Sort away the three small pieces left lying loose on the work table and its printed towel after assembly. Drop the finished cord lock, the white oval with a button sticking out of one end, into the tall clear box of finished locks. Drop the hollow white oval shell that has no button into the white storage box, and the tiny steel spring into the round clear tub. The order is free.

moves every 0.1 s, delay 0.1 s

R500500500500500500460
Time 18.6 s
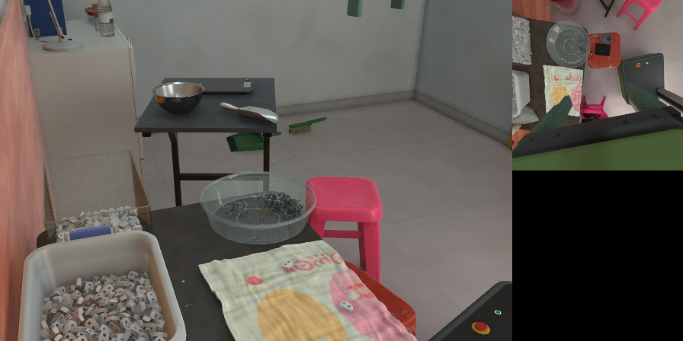C525 R550538496500600500575500567110e574471502

R493500494500497501460
R481500486499492502460
R469500476499486503460
R460500470499483503460
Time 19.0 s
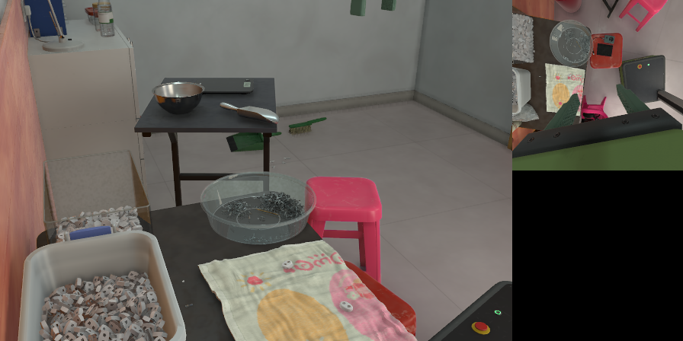C525 R547538494499600500571501570070e573471500

R454500466499480504465
R451499463499479504500
R448499460499477505500
R446499458500477505500
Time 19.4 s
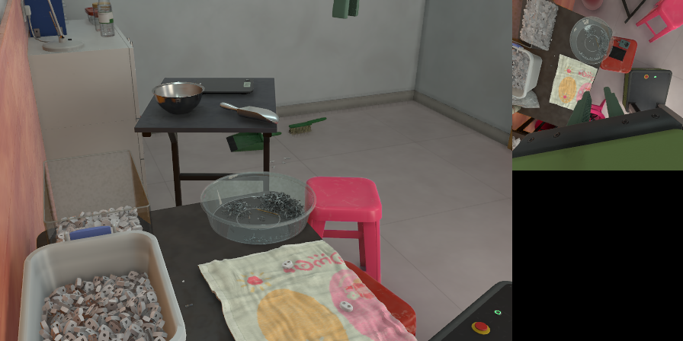C525 R530538481495600498552504585028e557471490

R444499457500476506500
R443499456500475506500
R443498456500475506500
R442498455500475507500
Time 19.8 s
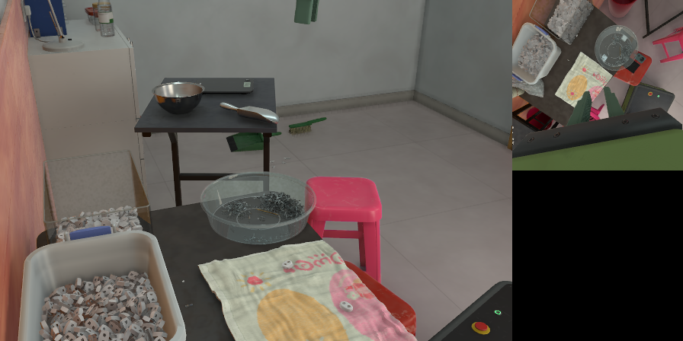C525 R514538469491600497530506595028e546471481

R443498456501475507500
R443498456501475507500
R444498457501476506500
R445498458501477506500
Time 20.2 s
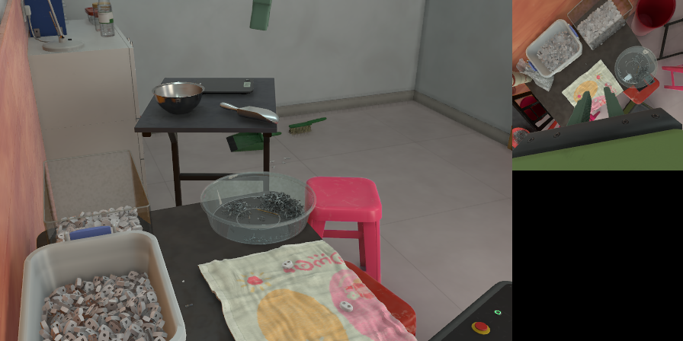C525 R496537455485599494502506600028e531471469

R447498460502478506500
R450497462502478507500
R454497464502480506500
R458497467502482506500
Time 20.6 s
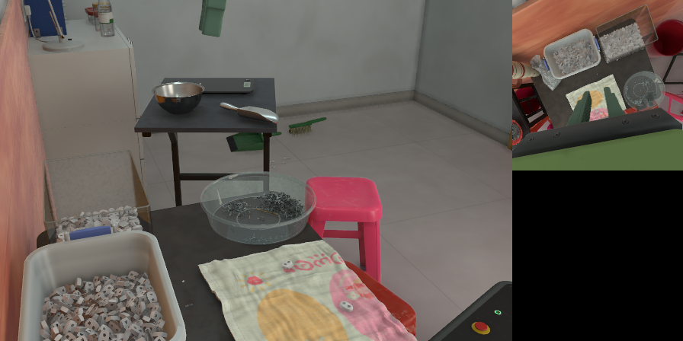C525 R480537442481598492477503597028e517471458

R467498475502486504500
R480499485501491503500
hold
hold
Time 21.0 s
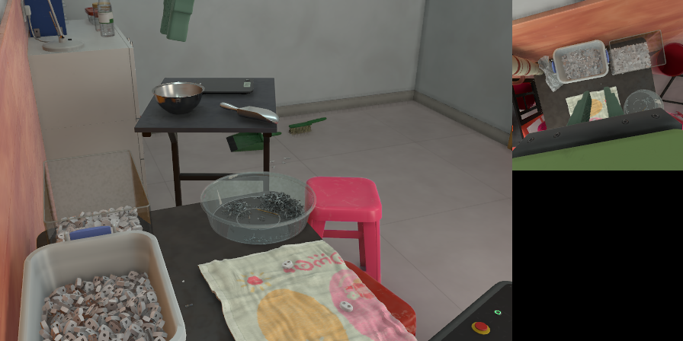C525 R470537435478597491463500593028e508471451

hold
hold
hold
R500502500
R500505500
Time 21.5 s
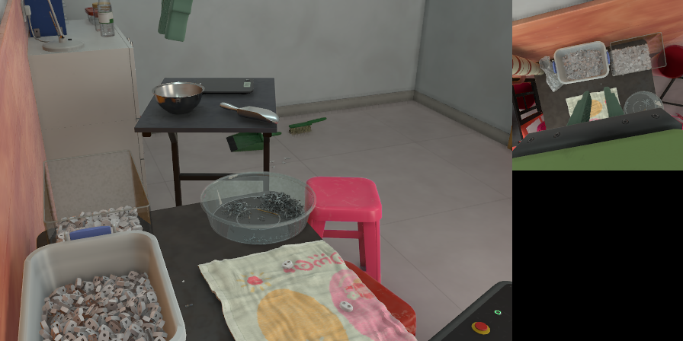C525 R469536434478597491463500593028e507471450

R500509500e500509500
R500513500e500513500
R500518500e500518500
R500522500e500523500
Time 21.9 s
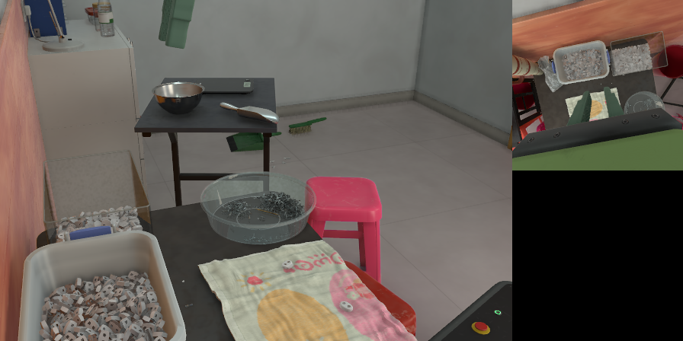C525 R469539434478597491463500593028e508474450

R500527500e499526500
R500531500e498528500
R500534501e497530499
R500537501e496530499
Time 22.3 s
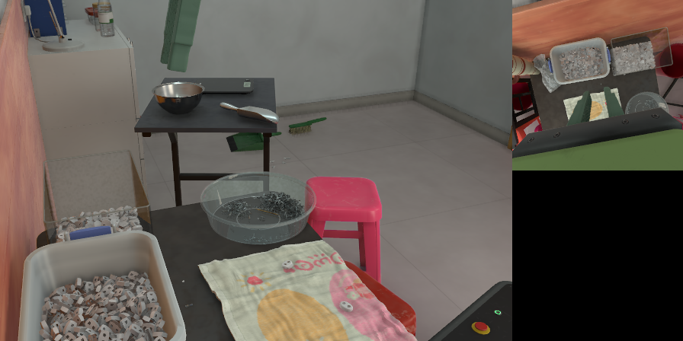C525 R470549434478597491463500593028e507484450

R500536501e497530499
R500536500e498530499
R500537500e498530499
R500536500e499530499
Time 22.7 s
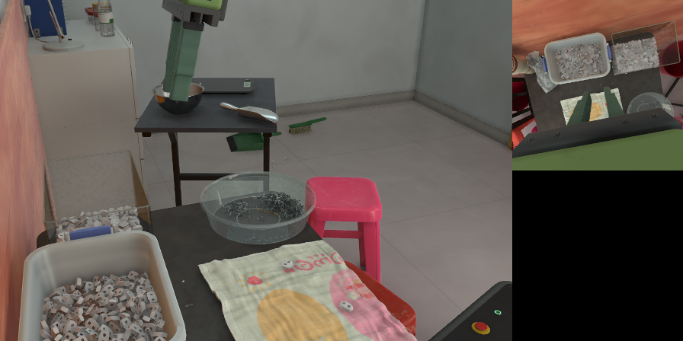C525 R469559435479597491463500593028e507494450

R500537500e498530499
R500537500e499530499
R500537500e499530499
R500537500e499530500
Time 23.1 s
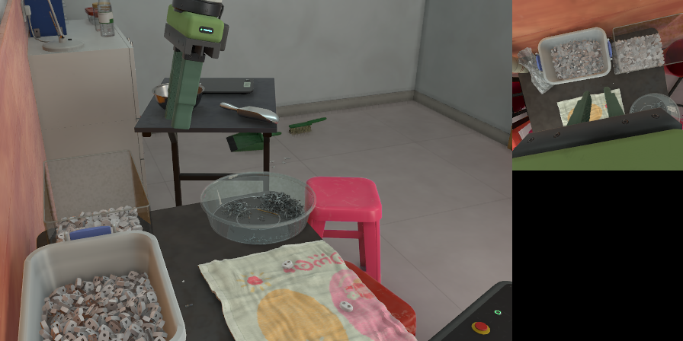C525 R469568434479597491463500593028e507501450

R500537500e499530500
R500535500e500530500
R500536500e500530500
R500536500e499530500
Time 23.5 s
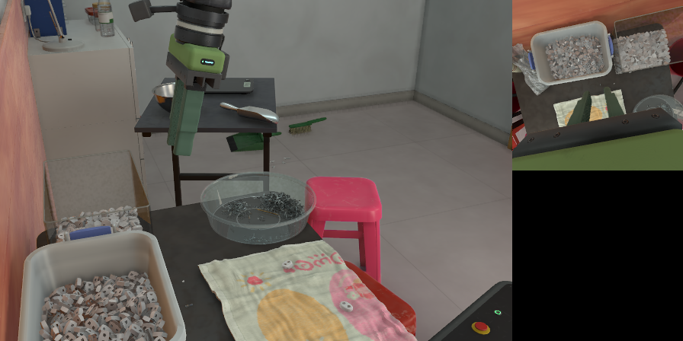C525 R469578434479597491463500593028e507511450

R500537500e499530500
R500537501e499530500
R500536501e500530500
R500536501e500530500
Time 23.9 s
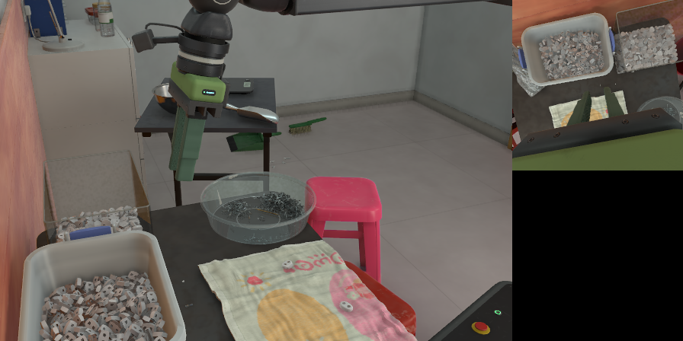C525 R469589435479597491463500593028e507524450

R500536500e499530500
R499536500e499530499
R499536500e499530499
R500536500e499530500
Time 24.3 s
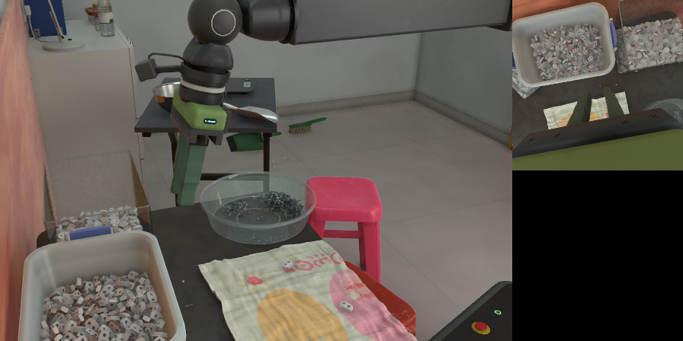C525 R469598435479597491463500593028e507531450

R500537500e499530499
R500536500e500530500
R500536500e499530500
R500536500e500530500
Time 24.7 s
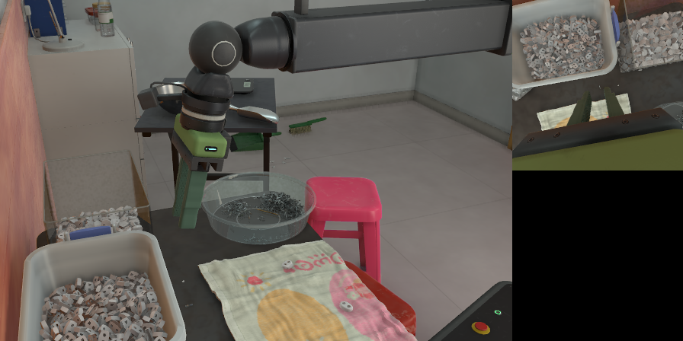C525 R469609434479597491463500593028e507544450

R500536500e500530500
R500536500e499530500
R500536500e500530500
R500536500e500530500
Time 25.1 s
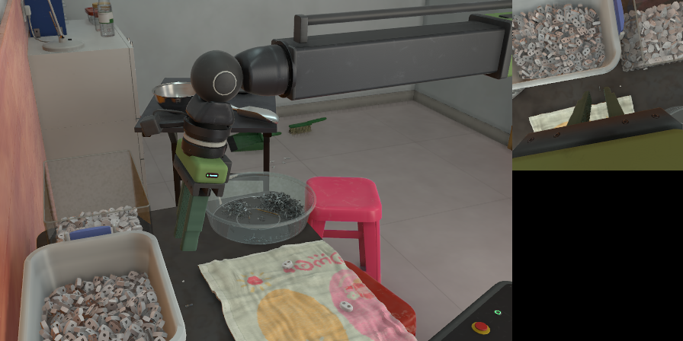C525 R469618434479597491463500593028e507551450

R500536500e499530500
R500535500e500530500
R500533500e501530500
R500529500e503530501
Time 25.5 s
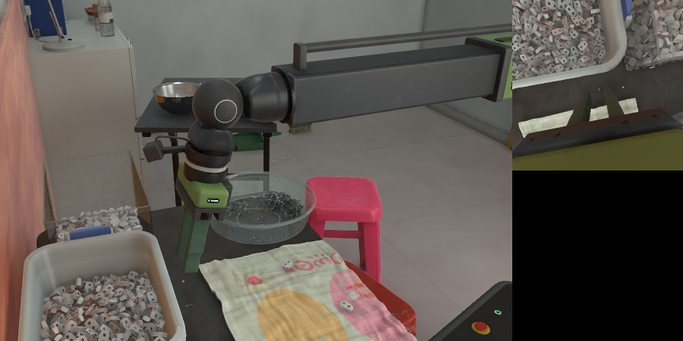C525 R469629434478597491463500593028e507564450

R500524500e503524501
R500517500e502518501
R500511500e501511500
hold
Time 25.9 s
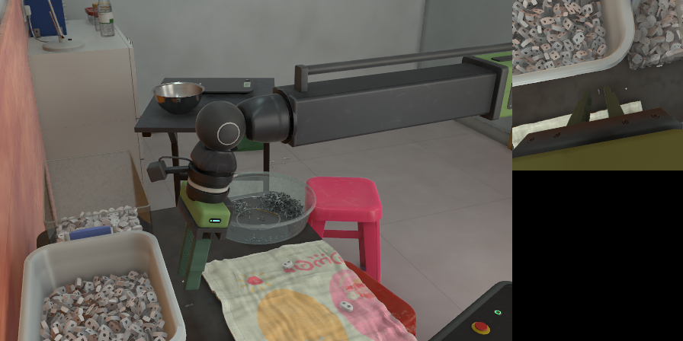C525 R469636434478597491463500593028e507571450

hold
hold
hold
R500502501
R500508501e500508500
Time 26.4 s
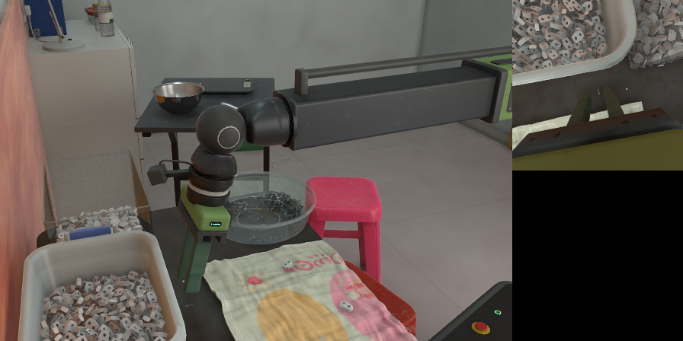C525 R469636434478597491463500593028e507571450

R500515501e500515500
R500521500e500521500
R500521500e500521500
R500515500e500515500
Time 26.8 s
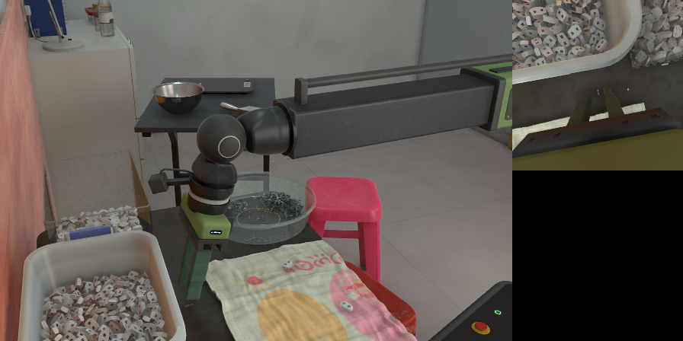C525 R469642435478597491463500593028e508577450

hold
hold
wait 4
R500501500
R500502500
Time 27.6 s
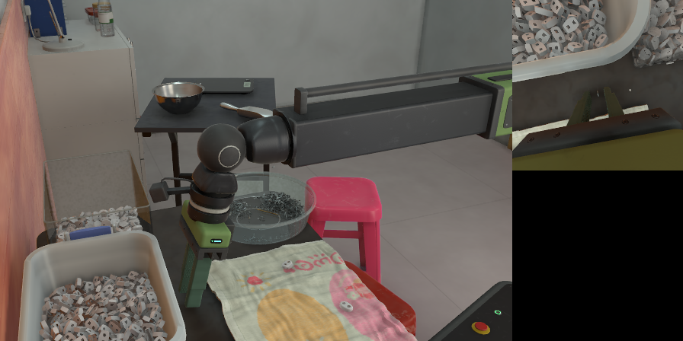C525 R469644435478597491463500593028e508579450

R500504500
R500505500
R500505500
R500505500
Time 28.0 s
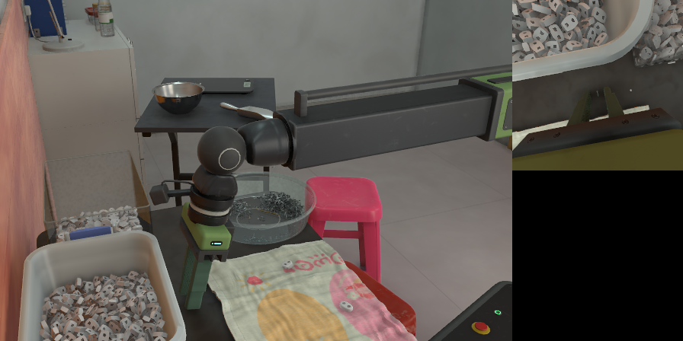C525 R469645435478597491463500593028e508580450

R500506500
R500506500
R500506500
R500506500
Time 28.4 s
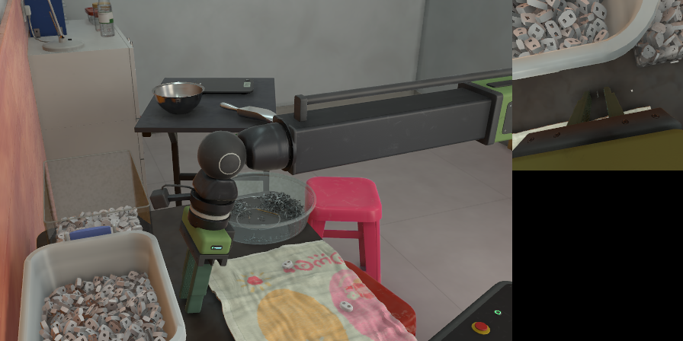C525 R469647434478597491463500593028e508581450

R500506500
R500500500e500499500
hold
hold
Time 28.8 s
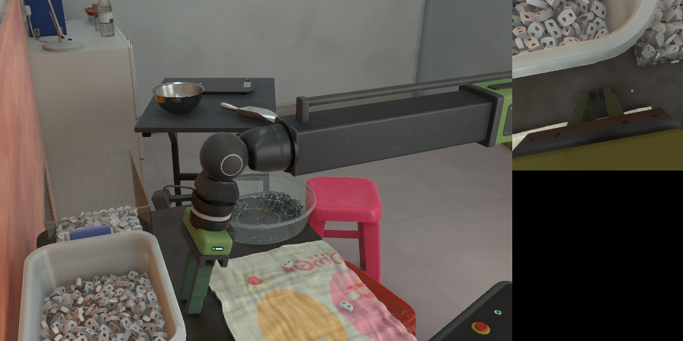C525 R469647434477597491463500593028e508582450

hold
hold
R500500500500500500472
hold
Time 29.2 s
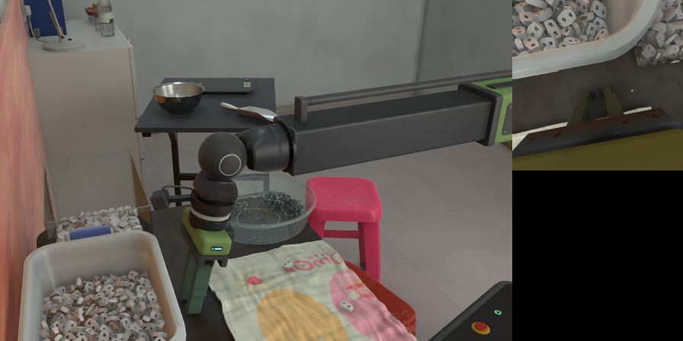C525 R470647434477597491463500593027e508582450

hold
hold
hold
hold
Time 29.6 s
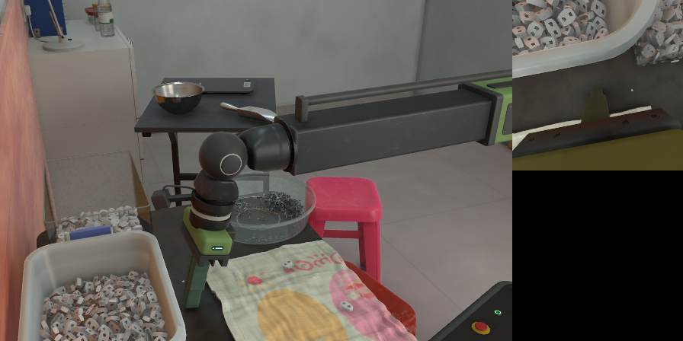C525 R470647435477597491463500593000e508582450

R501495505497500507500
R504489511493499515500
R509481520491499521500
R512476526491498522500
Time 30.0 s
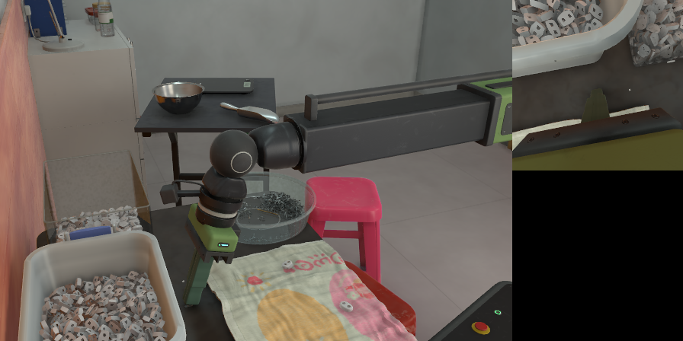C525 R470645436469594487462500593000e512582453

R509481522494499517500
hold
hold
hold
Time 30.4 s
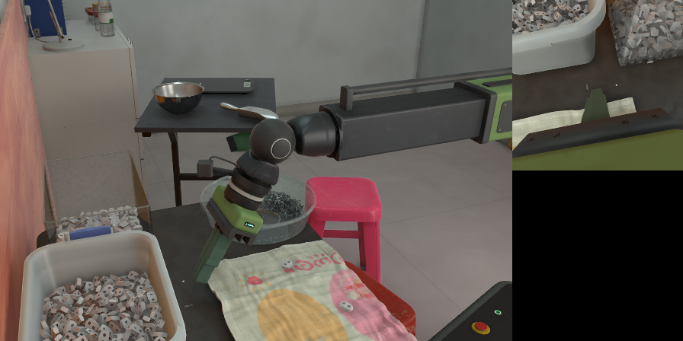C525 R473640442453586480461500592000e527582464

hold
hold
R496504493501500497526
R491508485503501493500
R487513479504501489500
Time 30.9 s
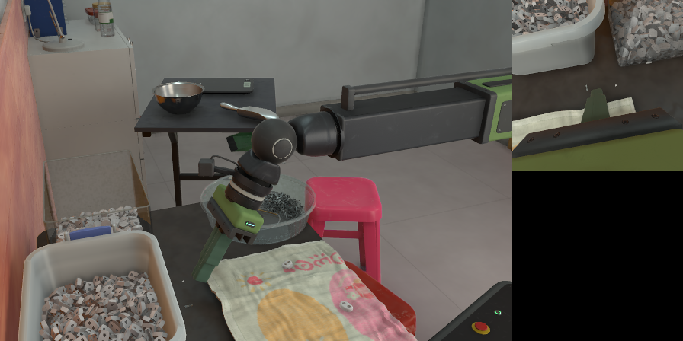C525 R473640442453586481461500592000e527582464

R487515478505502486500
R489514483506501485500
R492513488506501486500
R495510493505500488500
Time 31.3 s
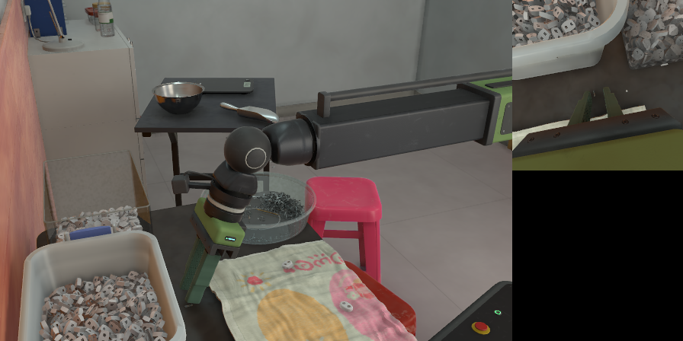C525 R469645435467593487463500593026e512582453

R498507496504500491500
R499504498502500494500
hold
hold
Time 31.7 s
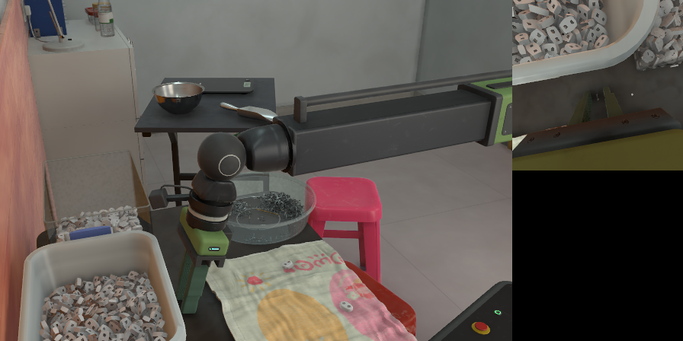C525 R468647434476597491463500593026e506582450

hold
hold
R500500500500500500474
hold
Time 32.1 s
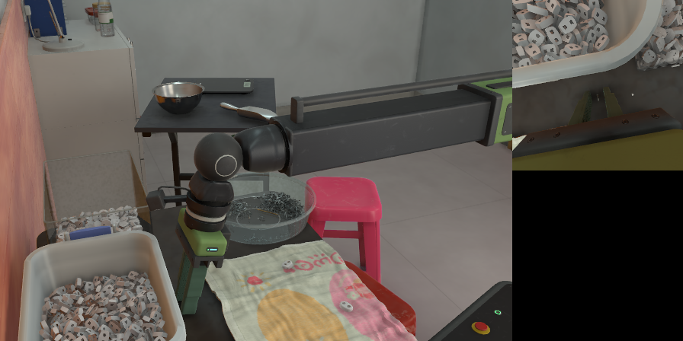C525 R468647434477597491463500593026e506582450

hold
hold
hold
hold
hold
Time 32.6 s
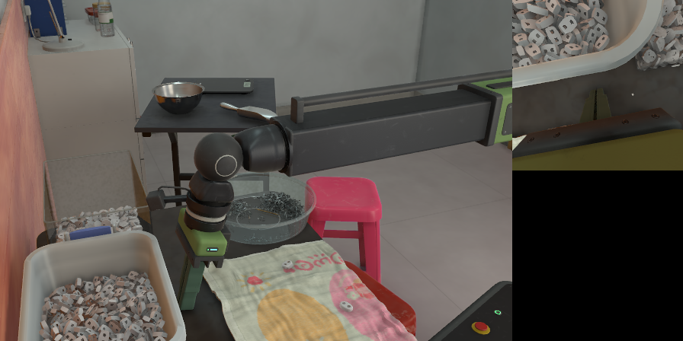C525 R468647434477597491463500593002e506582450

hold
R502494505497500507500
R505488511493499515500
R509480521491499521500
R513475530491498524500
R516472541494498525500
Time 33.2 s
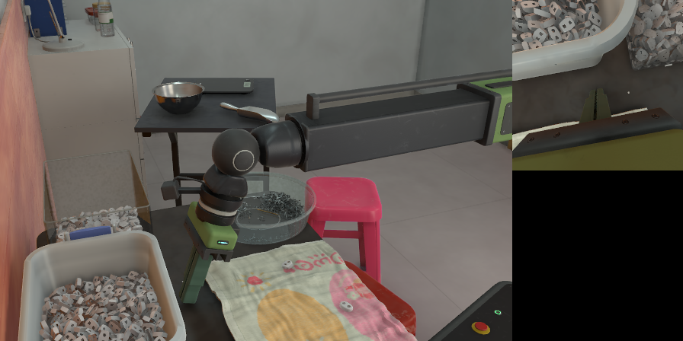C525 R469643438463591484462501592002e520582460

R519469550496497525500
R522469556497497524500
R524469561498497522500
R526471563498497519500
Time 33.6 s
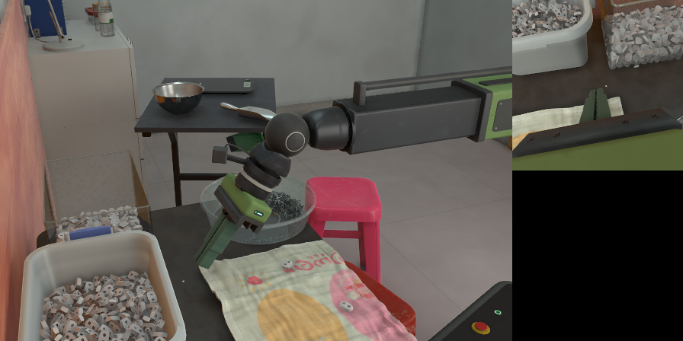C525 R474635451443579479460496591002e536582474

R527474565498498515500
R528481567497498510500
R529489568498498505500
R531501568499497499500
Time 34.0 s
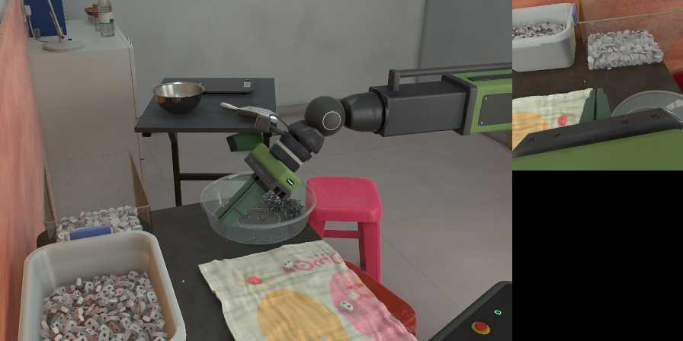C525 R483627471430567475458491590002e554582494

R531513566501497493500
R531523562502496486500
R529529556503496482500
R526528546503496481500
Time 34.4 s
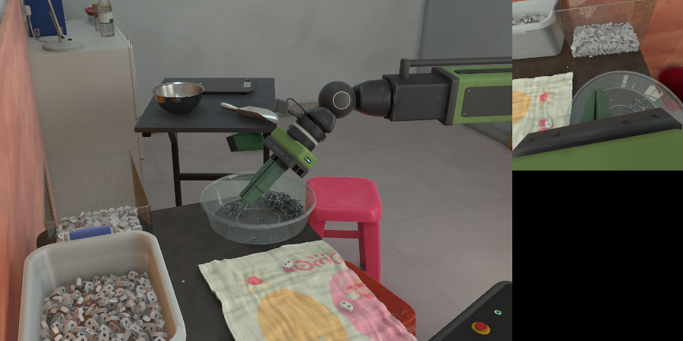C525 R493629493434570472455493589002e562582514

R521524535503496482500
R513517522
R507510511502499492534
hold
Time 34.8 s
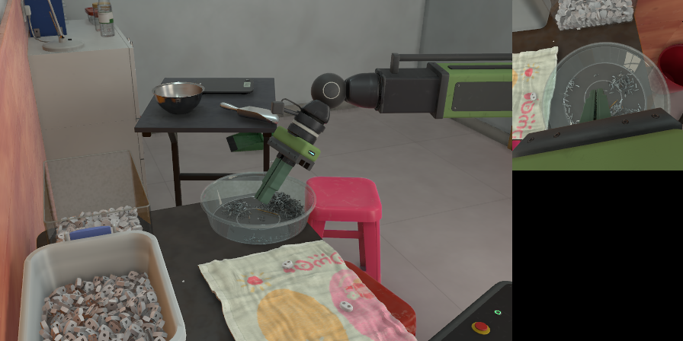C525 R500637506450582471450500587002e558582525

hold
hold
R500500500500500500500
hold
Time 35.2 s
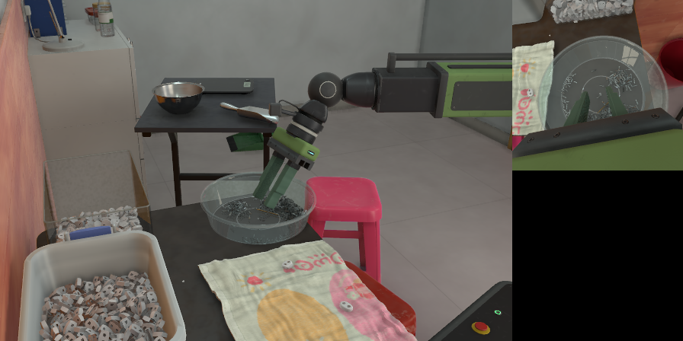C525 R501638506452583472450500587036e558582525

hold
hold
R502491488496500506500
R505481475493501511500
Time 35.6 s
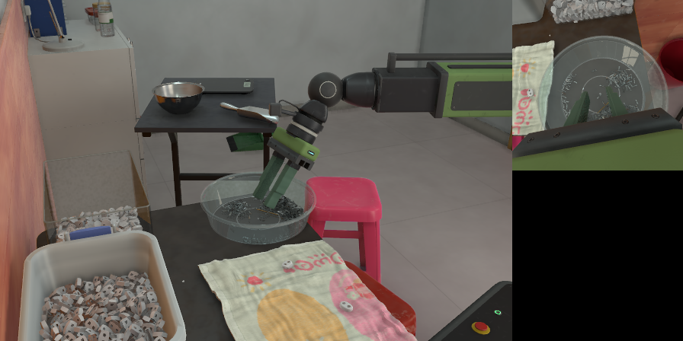C525 R501638506452583472450500587036e558582525

R510473462490501515500
R513470455489501516500
R517473448490500514500
R521478443492499511500
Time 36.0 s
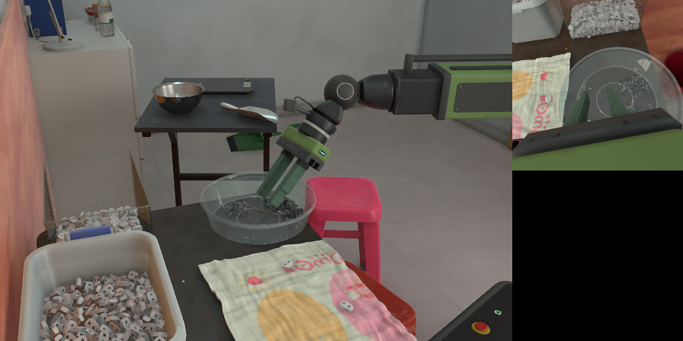C525 R503631496441573466451501587036e567582521

R525486438495498506500
R528495435498497503500
R531504433501496498500
R532511433504495495500
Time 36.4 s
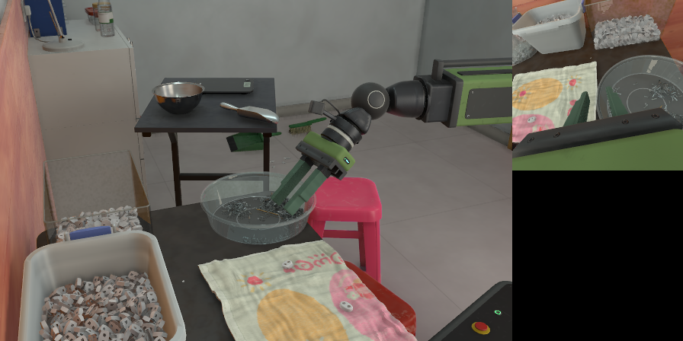C525 R510626478435566461450502586036e578582508

R533517434506494492500
R534521435508494490500
R535525435509494488500
R535526437510493486500
